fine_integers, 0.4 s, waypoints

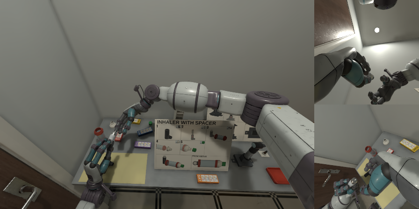R 529 159 240, -83 40 -39, 56 59 -58, 57, tips 21 19 153, 34 96 154, 9 97 155. L 449 205 246, 85 -40 35, 25 -28 -93, 13, tips 22 -39 153, 33 -73 154, 9 -72 154. Base. Camera 136 -4 738, 76 -3 -65, -5 -100 0
52913,15896,24048,-10554,-16662,1543,5664,2111,1949,15335,3354,9610,15447,905,9696,15456,44942,20510,24551,-8646,11669,-18441,1270,2167,-3929,15295,3320,-7286,15404,870,-7193,15448,0,0,0

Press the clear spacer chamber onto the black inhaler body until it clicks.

50110,19944,18681,-9262,-21323,1211,5672,2125,2009,15334,3352,9631,15449,902,9716,15461,44428,24037,26371,-8182,10543,-18252,12,2168,-4858,14976,3226,-6784,15232,922,-6713,15253,10,3,0
